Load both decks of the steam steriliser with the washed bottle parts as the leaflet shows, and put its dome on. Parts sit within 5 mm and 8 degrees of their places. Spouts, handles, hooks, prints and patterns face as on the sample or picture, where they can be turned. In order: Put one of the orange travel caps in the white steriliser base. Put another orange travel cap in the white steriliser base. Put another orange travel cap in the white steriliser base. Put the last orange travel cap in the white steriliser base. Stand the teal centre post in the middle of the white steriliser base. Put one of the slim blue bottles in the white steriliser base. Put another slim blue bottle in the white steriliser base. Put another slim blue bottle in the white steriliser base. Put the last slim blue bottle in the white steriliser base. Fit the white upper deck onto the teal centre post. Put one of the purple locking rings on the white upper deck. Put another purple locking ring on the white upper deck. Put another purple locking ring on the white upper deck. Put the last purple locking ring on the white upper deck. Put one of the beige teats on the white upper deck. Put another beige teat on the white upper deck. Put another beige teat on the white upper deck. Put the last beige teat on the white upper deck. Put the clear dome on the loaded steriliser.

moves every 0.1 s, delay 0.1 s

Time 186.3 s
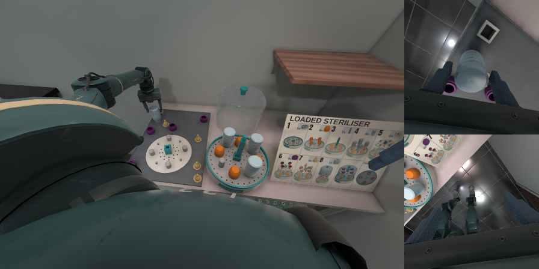C549 R599561273500600500580500440110e625522205 L429625410500600502597500523066e423553336 E536549

L500499500500500500480
hold
L500500500
hold
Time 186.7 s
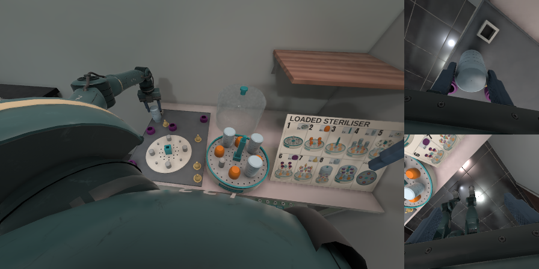C549 R599561273500600500580500440110e625522205 L429625410500600502597500523051e423553336 E536549

hold
hold
L500496500
L501488500
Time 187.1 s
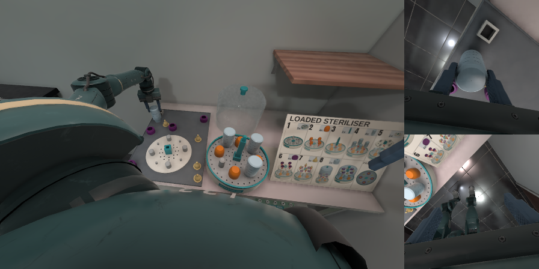C549 R599561273500600500580500440110e625522205 L429625409500600502597500523050e423553336 E536549

L506477496
L515468486500502500500
L524467476499504500500
L532473469499506500500
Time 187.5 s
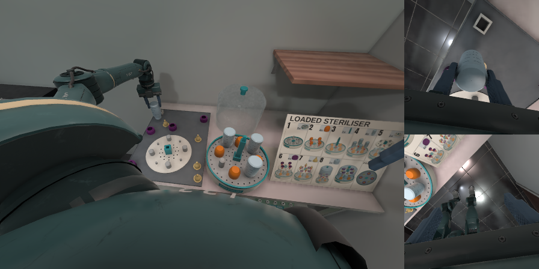C549 R599561273500600500580500440110e625522205 L434614405499600502598500522050e417549333 E536549

L537481465499508499500
L539486463499509499500
L539489462499510500500
L539490462499511500500
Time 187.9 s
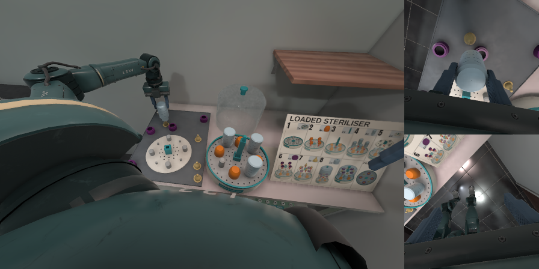C549 R599561273500600500580500440110e625522205 L450606390500600502600500509050e408544328 E536549

L539491463499511499500
L540491462499511499500
L540491462499511500500
L539491463500510500500
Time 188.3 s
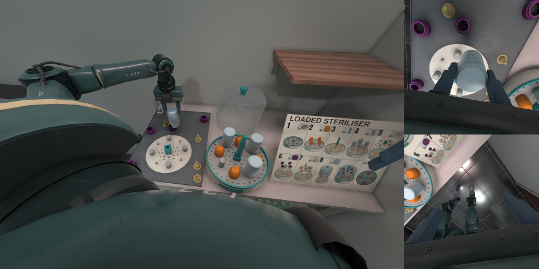C549 R599561273500600500580500440110e625522205 L467602374500600502600500493050e407543327 E536549

L540491462500511499500e512500509
L540490463499511499500
L539490463499510500500
L539491463500510500500
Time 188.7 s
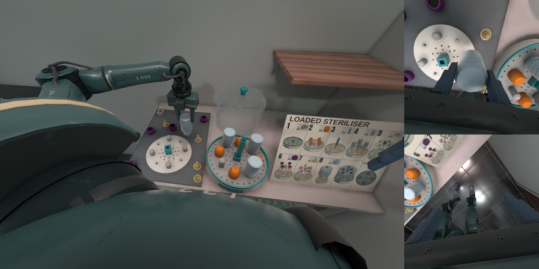C549 R599561273500600500580500440110e625522205 L484598358501600502597500477050e412544331 E536549

L539491463500511500500
L538491464499510500500
L539491463499509500500
L539491463500508500500e541504515
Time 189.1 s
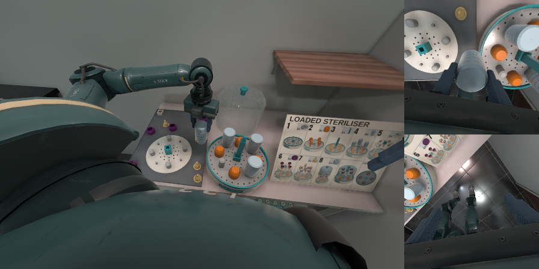C549 R599561273500600500580500440110e625522205 L501594341500600501593500462050e425548338 E536549

L538493464500505500500e544503513
L537497465500503499500e544504510
L529504472
L518511483
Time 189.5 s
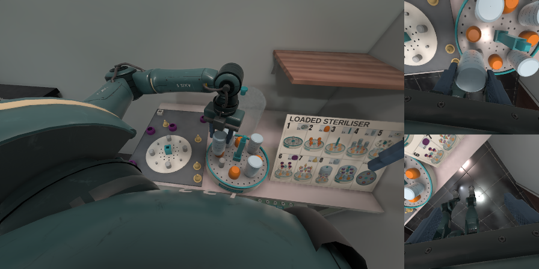C549 R599561273500600500580500440110e625522205 L518592326501600502590500456050e444549344 E536549

L507512492499500500500
hold
L500501500
hold
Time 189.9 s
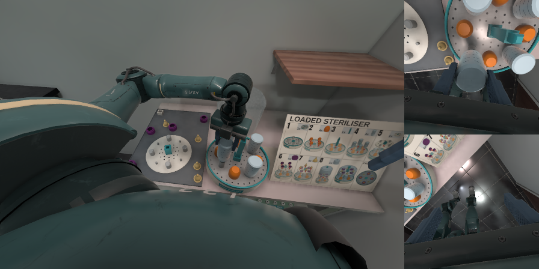C549 R599561273500600500580500440110e625522205 L521595323501600501590500456050e450552344 E536549

hold
L501509501501500500500
L501520502501500501500
L501530501
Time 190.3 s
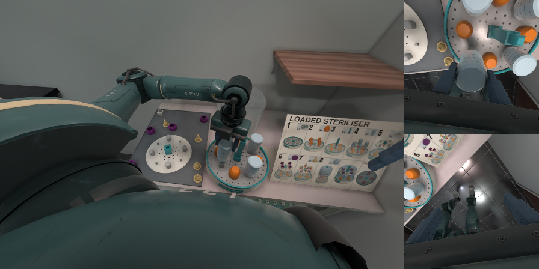C549 R599561273500600500580500440110e625522205 L521598323501600502590500456050e450553344 E536549

L501534500
L500529500
L500519500
L500510500
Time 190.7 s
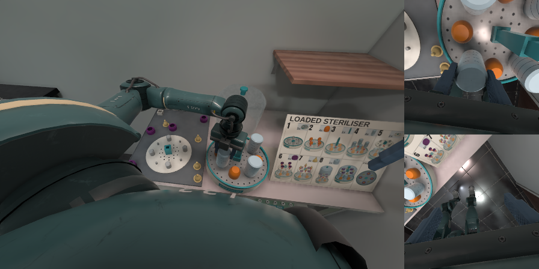C549 R599561273500600500580500440110e625522205 L521611323500600502590501455050e449558342 E536549

hold
hold
L500501500500500500510
hold
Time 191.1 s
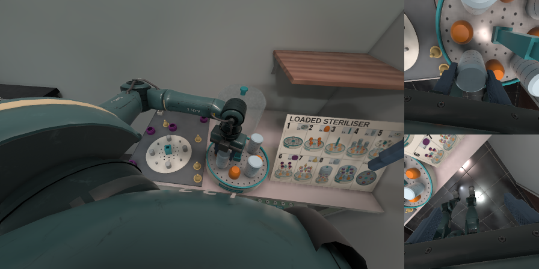C549 R599561273500600500580500440110e625522205 L522612324500600502590501456051e449559342 E536549

hold
hold
L500495500
L500486500
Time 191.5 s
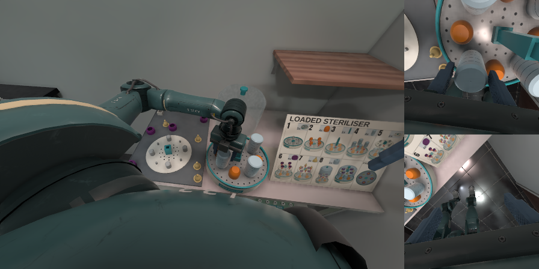C549 R599561273500600500580500440110e625522205 L521612323500600502590501455060e449559342 E536549

L498477502
L494470504500499500500
L482472508500497500500
L465483514500493500500
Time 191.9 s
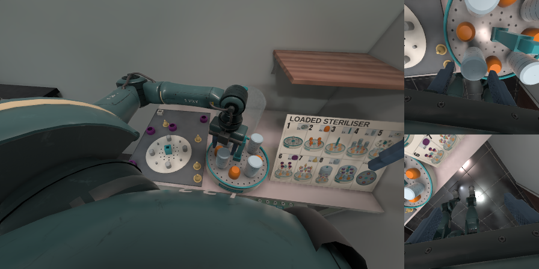C549 R599561273500600500580500440110e625522205 L519602325500600502590501457060e448555343 E536549

L454493519500489500500
L449500521500486500500
L449507521500485500500
L450512520499485500500
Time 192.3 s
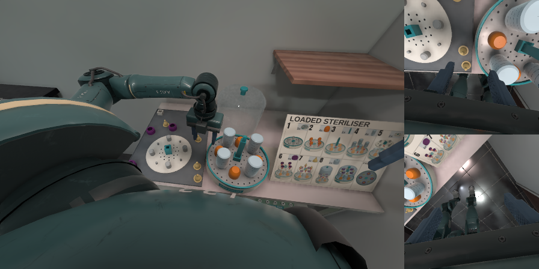C549 R599561273500600500580500440110e625522205 L499599333500600502596500473060e428550339 E536549

L451517520500484500500
L454522519500484500500
L455527518500484500500
L456530518500484500500
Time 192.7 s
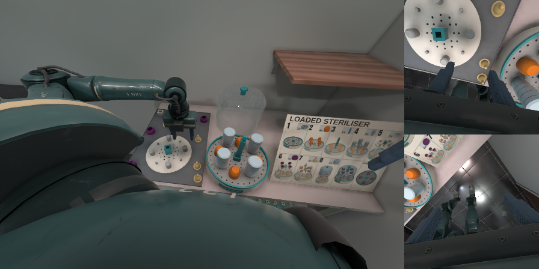C549 R599561273500600500580500440110e625522205 L478608341501600502600499497060e407544327 E536549

L459532517500487500500
L462535516500491500500
L471533512500495500500
L484526507
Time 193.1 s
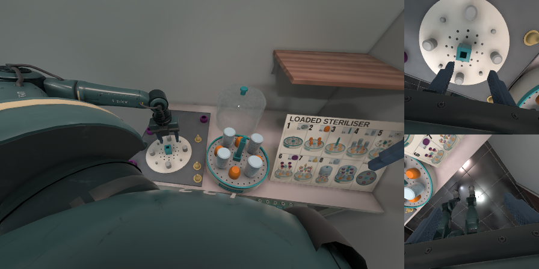C549 R599561273500600500580500440110e625522205 L461622349501600501599499514060e398539319 E536549

L493517502
L498507500
hold
hold
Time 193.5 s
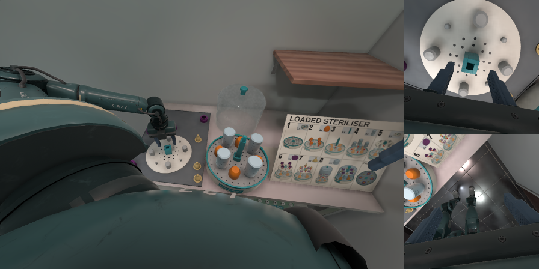C549 R599561273500600500580500440110e625522205 L458628350501600501599499514060e398540318 E536549

hold
hold
L501500500
hold
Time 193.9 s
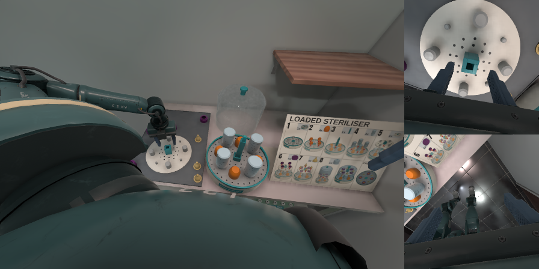C549 R599561273500600500580500440110e625522205 L458628350501600502599499514060e398540318 E536549

L501500500
hold
hold
hold
